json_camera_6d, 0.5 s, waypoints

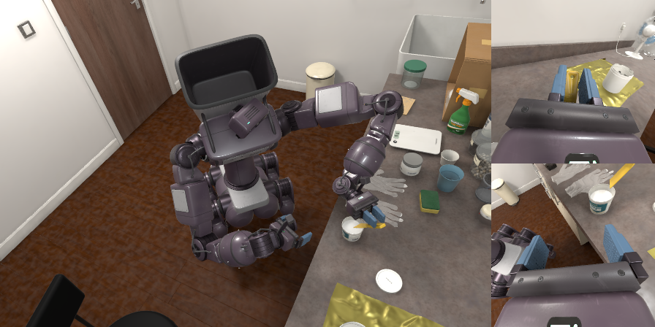R 187 234 1226, 77 -21 60, 61 52 -60, 94. L 437 187 1127, 42 56 -71, -89 39 -22, 23. Camera 1205, -12 -69 -71
{"right": {"position": [0.187, 0.234, 1.226], "rotation": [0.189, -0.830, -0.524, 0.610, 0.518, -0.600], "gripper": 0.094}, "left": {"position": [0.437, 0.187, 1.127], "rotation": [-0.151, -0.730, -0.667, -0.893, 0.390, -0.224], "gripper": 0.023}}

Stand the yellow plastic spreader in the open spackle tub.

{"right": {"position": [0.187, 0.234, 1.226], "rotation": [0.189, -0.830, -0.524, 0.610, 0.518, -0.600], "gripper": 0.094}, "left": {"position": [0.435, 0.202, 1.163], "rotation": [-0.149, -0.720, -0.677, -0.892, 0.393, -0.222], "gripper": 0.000}}
